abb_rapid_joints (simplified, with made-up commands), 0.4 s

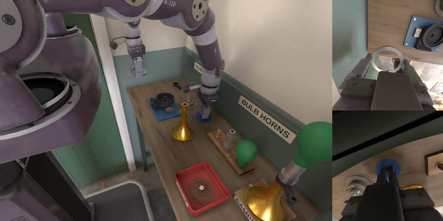R joints -25 83 8 51 0 36 35, 522 26 15, 1 0 -100, -17 -99 0, 12. L joints 26 31 33 117 -7 -2 -19, 308 307 135, 1 0 -100, -2 -100 0, 87. Torso joints 853. Base. Camera 168 -416 474, 29 72 -63, 93 -37 0
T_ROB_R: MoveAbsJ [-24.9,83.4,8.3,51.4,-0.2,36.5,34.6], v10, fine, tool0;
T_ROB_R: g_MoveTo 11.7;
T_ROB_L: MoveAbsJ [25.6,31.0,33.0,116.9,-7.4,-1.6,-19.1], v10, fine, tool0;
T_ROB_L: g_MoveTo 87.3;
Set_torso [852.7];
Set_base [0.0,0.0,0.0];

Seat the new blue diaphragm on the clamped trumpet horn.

T_ROB_R: MoveAbsJ [-25.5,79.6,9.3,54.6,-0.3,36.0,35.2], v40, fine, tool0;
T_ROB_R: g_MoveTo 8.6;
T_ROB_L: MoveAbsJ [25.6,31.0,33.0,117.0,-7.4,-1.6,-19.1], v10, fine, tool0;
T_ROB_L: g_MoveTo 76.0;
